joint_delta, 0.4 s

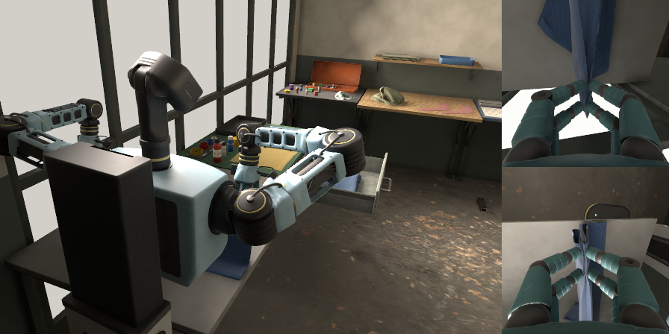R joints 113 31 -103 113 -63 85 72, 352 -63 932, -18 -1 -98, -98 -9 18, 2, tips 18 -11 128, 19 7 127, -19 9 128, -19 -9 128. L joints 50 108 -49 103 103 -99 4, 299 534 932, -18 -2 -98, -98 -9 18, 1, tips 18 11 128, 19 -6 127, -19 -9 128, -19 9 128. Torso joints 605. Base. Camera -551 -536 1512, 82 41 -40, 46 -89 3

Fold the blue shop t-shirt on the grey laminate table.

R483492488482486492487498t500521488i500469477m500466475r500533477 L489481491489486517502499t500478488i500530479m500533476r500467476 B500500500
